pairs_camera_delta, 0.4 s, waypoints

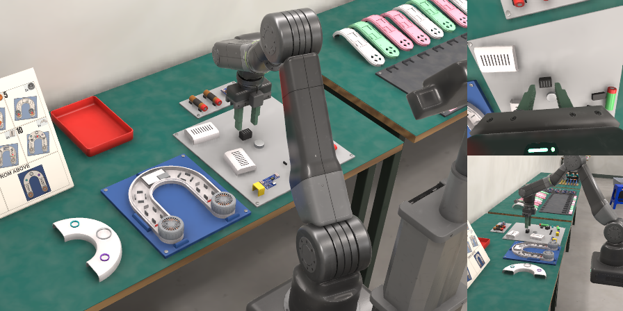R 33 -87 2049, -6 78 63, 84 -30 45, 39. Base. Camera 1259, 6 -78 -62

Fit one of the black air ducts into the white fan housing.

position x=-2 y=+19 z=+17 rotation rx=+0.0 ry=-0.4 rz=-0.3 | base forward=+0 left=+0 turn_left=+0.0
